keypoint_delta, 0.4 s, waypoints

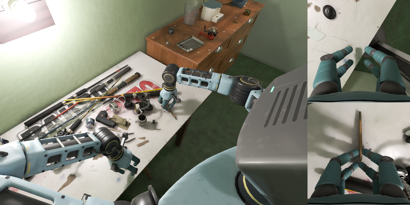R 97 714 558, 2 100 -3, -85 0 -52, 5, tips 19 -6 131, 19 15 131, -19 7 131, -19 -8 131. L -79 684 214, 24 97 -5, 95 -25 -20, 26, tips 19 21 131, 19 -21 131, -19 -21 131, -19 21 131. Camera 734, 2 78 63, 100 -3 0

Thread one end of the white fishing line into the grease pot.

R504466504517499511483499490t500489500i500507500m500511500r500490500 L498522500478505505523494495t500487496i500519494m500519494r500481494
